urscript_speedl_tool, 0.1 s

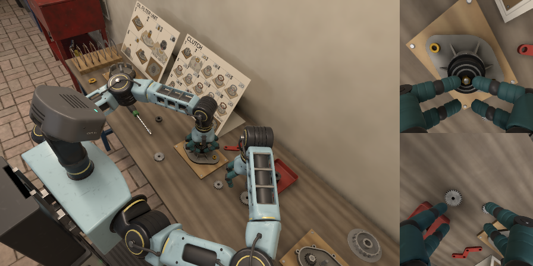R 174 710 401, 0 100 0, -99 0 14, 55, tips 18 -36 131, 19 35 131, -19 35 131, -19 -35 131. L 46 787 581, 0 100 0, 100 0 5, 13, tips 19 15 109, 19 -14 109, -19 -14 109, -19 15 109. Base. Camera 850, 4 76 65, 100 -5 0

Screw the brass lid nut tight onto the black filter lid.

speedl(in_tool([0.000, 0.000, 0.000, 0.00, 0.00, 0.00]), a=5) # right
rq_move(130) # right
set_thumb([0.000, 0.000, 0.000]) # right
set_index([0.000, 0.000, 0.000]) # right
set_middle([0.000, 0.000, 0.000]) # right
set_ring([0.000, 0.000, 0.000]) # right
speedl(in_tool([0.005, 0.042, 0.005, 0.02, 0.01, -2.16]), a=5) # left
rq_move(226) # left
set_thumb([0.000, 0.000, 0.000]) # left
set_index([0.000, 0.000, 0.000]) # left
set_middle([0.000, 0.000, 0.000]) # left
set_ring([0.000, 0.000, 0.000]) # left
set_base([0.000, 0.000, 0.00])
